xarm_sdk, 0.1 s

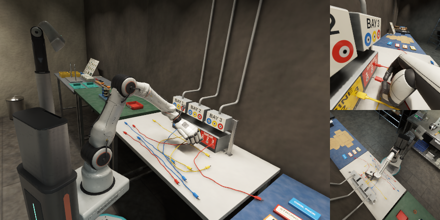R 646 -287 53, 43 -26 -86, -38 -92 8, 0, tips 25 54 155, 26 76 157, 9 62 100, -14 58 89, -30 56 81. Base. Camera -457 -654 686, 81 47 -35, 52 -85 9
arm.set_servo_cartesian([646.0, -287.2, 52.7, 174.5, -29.9, -19.5])
arm.set_gripper_position(0)
arm.move_thumb(24.7, 54.1, 154.7)
arm.move_index(26.3, 75.7, 156.6)
arm.move_middle(9.1, 61.6, 100.2)
arm.move_ring(-14.3, 57.7, 89.1)
arm.move_little(-30.4, 56.3, 80.6)
base.move(0.0, 0.0, 0.0)

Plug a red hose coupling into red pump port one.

arm.set_servo_cartesian([653.8, -290.6, 40.4, 174.4, -29.9, -20.2])
arm.move_thumb(24.9, 57.7, 153.2)
arm.move_index(27.2, 72.4, 154.8)
arm.move_middle(8.9, 62.0, 100.1)
arm.move_ring(-14.4, 57.8, 88.7)
arm.move_little(-30.2, 56.4, 80.0)
base.move(0.2, -0.1, 0.0)
